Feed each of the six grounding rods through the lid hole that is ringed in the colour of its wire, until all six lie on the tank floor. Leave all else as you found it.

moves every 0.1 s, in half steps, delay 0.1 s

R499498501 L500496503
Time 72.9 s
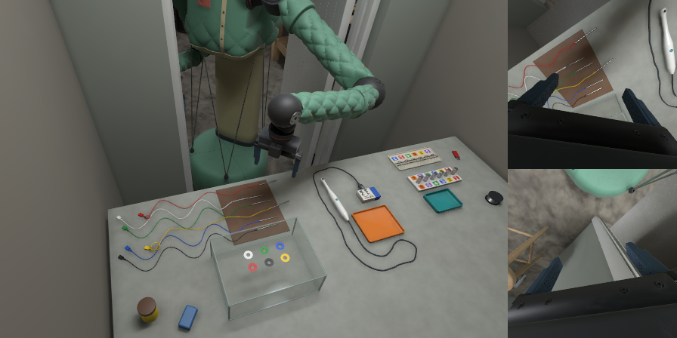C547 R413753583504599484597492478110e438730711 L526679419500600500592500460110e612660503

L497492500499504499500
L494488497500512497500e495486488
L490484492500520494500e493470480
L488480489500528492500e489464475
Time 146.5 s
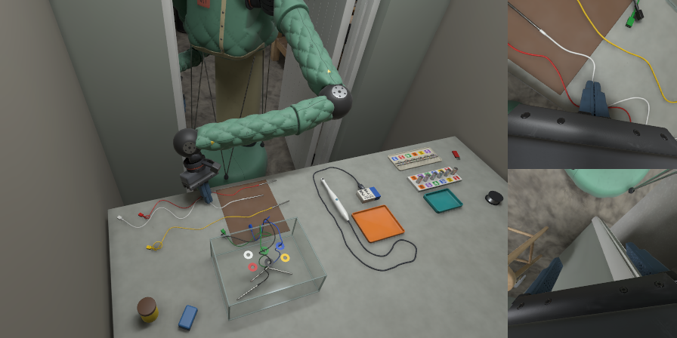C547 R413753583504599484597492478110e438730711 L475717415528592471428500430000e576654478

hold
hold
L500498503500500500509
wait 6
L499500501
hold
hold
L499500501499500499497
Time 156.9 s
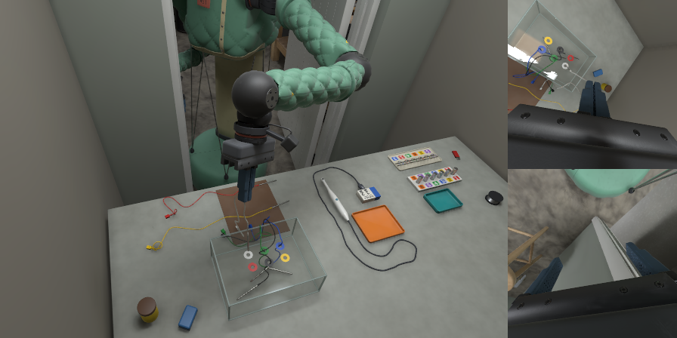C547 R413753583504599484597492478110e438730711 L502636355495589455432465436001e580623473

L510502502
L508498503
hold
hold
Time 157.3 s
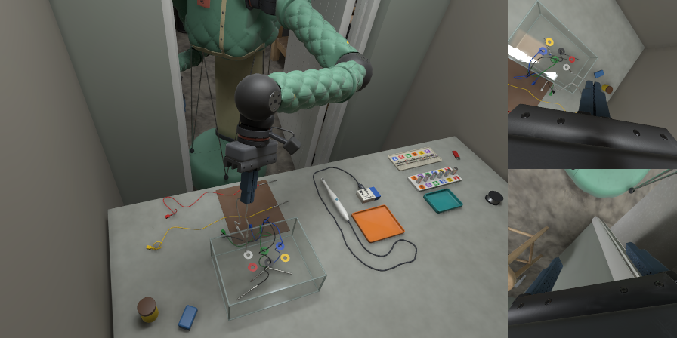C547 R413753583504599484597492478110e438730711 L503638355495589456432465436001e581624474

hold
hold
L511496506
L524496508
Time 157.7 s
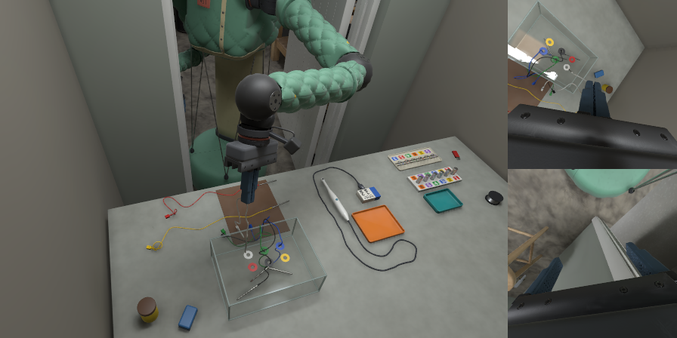C547 R413753583504599484597492478110e438730711 L503637355495589455432465436001e581624474

L522494510
L510494508
L501496504
hold
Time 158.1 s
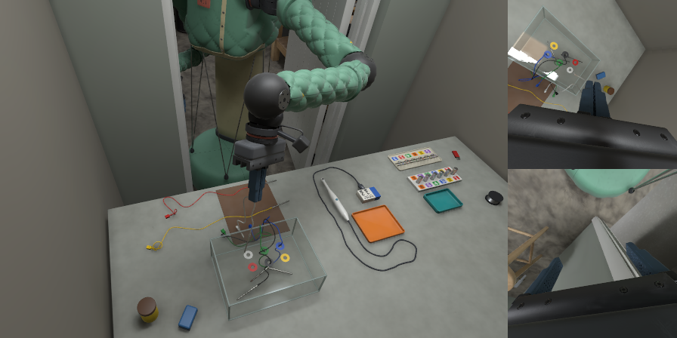C547 R414753583504599484597492478110e438730711 L507637356495589455432464436001e585624475

L497496503
L494496503
L490496501
L487496501
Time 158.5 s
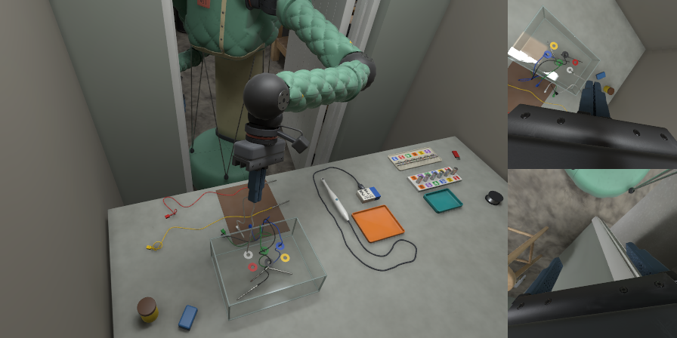C547 R413753583504599484597492478110e438730711 L507637356495589456432465436001e584624475

hold
hold
hold
hold
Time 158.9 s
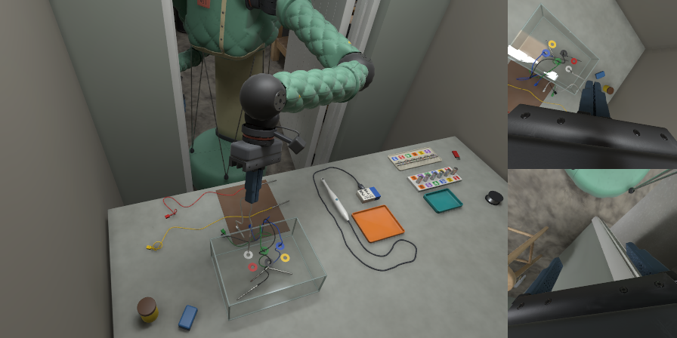C547 R413753583504599484597492478110e438730711 L506638355495589456432465436001e583624475

hold
L497494503e496492498
L496494504e496492498
Le492502497
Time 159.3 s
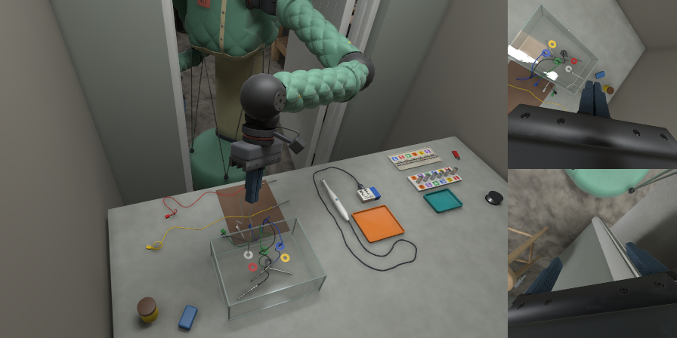C547 R413753583504599484597492478110e438730711 L505638355495589456432465436001e583623475

hold
hold
hold
L503498506
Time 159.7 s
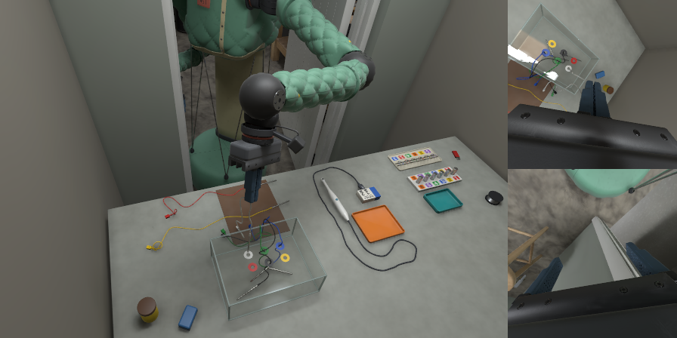C547 R413753583504599484597492478110e438730711 L505637356495589456432465436001e583623475

L507502507
L507506507
L501508504
L496514501
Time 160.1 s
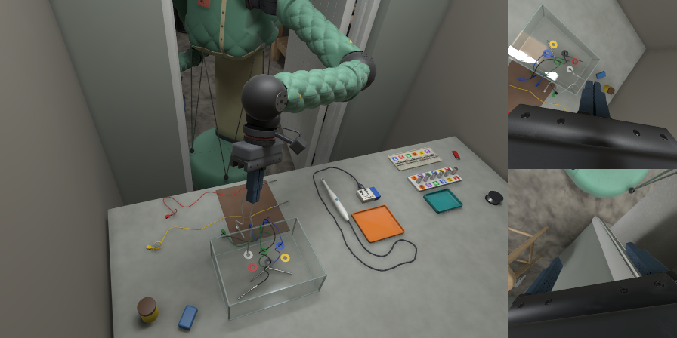C547 R413753583504599484597492478110e438730711 L506639356495589455432465436001e585624475

L492522500
L494532500
L501538504
L523530517
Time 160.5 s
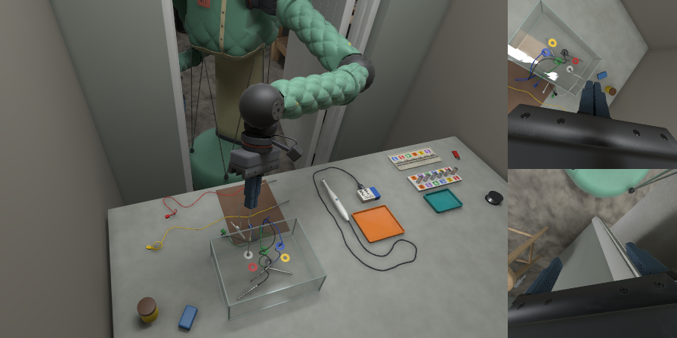C547 R413753583504599484597492478110e438730711 L505644356496589456432465436001e584626475

L548516532
L562518551
L560526564
L552542564e569512543
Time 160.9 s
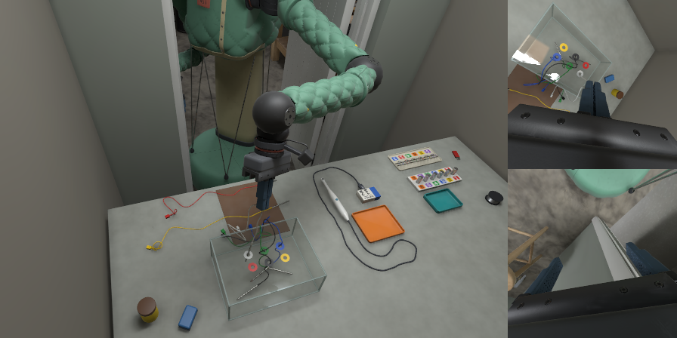C547 R414753583504599484597492478110e438730711 L516651364496589455432464436001e600630484

L532562544e549512534
L489620494
L450662448501500499500
L446628446503498492500
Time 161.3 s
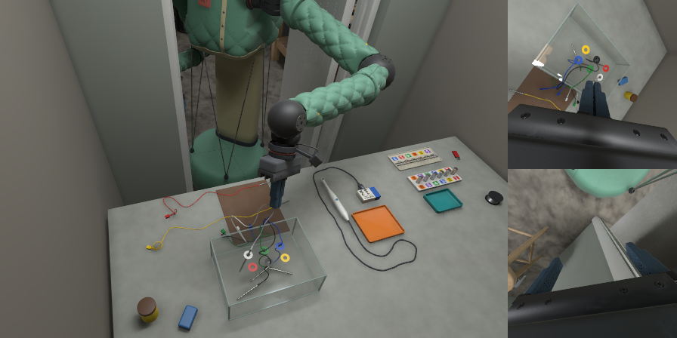C547 R413753584504599484597492478110e438730711 L520666369495589455432464436001e604633488

L475552472505496488500
L491508490505494485500
L489504494504494483500
L481508490507494483500
